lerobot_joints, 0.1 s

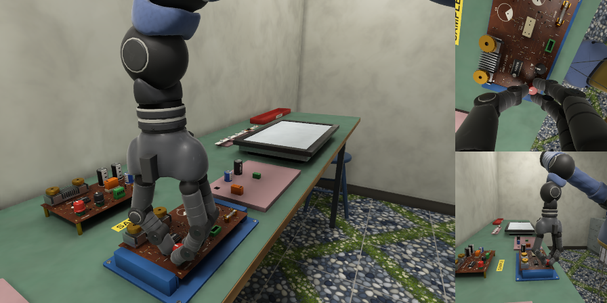R joints 118 -8 -108 101 -63 24 -6, 565 285 60, -2 -1 -100, -89 -46 2, 3, tips 0 -15 176, 15 12 177, -15 10 177. Torso joints 522. Camera 279 472 311, 65 -69 -31, -73 -69 -1
{"j1.pos": 118.4, "j2.pos": -8.3, "j3.pos": -107.7, "j4.pos": 101.4, "j5.pos": -63.3, "j6.pos": 24.1, "j7.pos": -6.3, "grip.pos": 2, "thumb_x.pos": 0.0, "thumb_y.pos": -14.8, "thumb_z.pos": 175.9, "index_x.pos": 15.2, "index_y.pos": 12.1, "index_z.pos": 177.0, "middle_x.pos": -15.2, "middle_y.pos": 9.8, "middle_z.pos": 177.2, "t1.pos": 522.1}

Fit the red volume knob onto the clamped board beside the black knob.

{"j1.pos": 118.4, "j2.pos": -8.3, "j3.pos": -107.6, "j4.pos": 101.5, "j5.pos": -63.4, "j6.pos": 24.1, "j7.pos": -6.3, "grip.pos": 5, "thumb_x.pos": 0.0, "thumb_y.pos": -17.4, "thumb_z.pos": 176.0, "index_x.pos": 15.2, "index_y.pos": 14.8, "index_z.pos": 177.0, "middle_x.pos": -15.2, "middle_y.pos": 12.5, "middle_z.pos": 177.3, "t1.pos": 522.1}
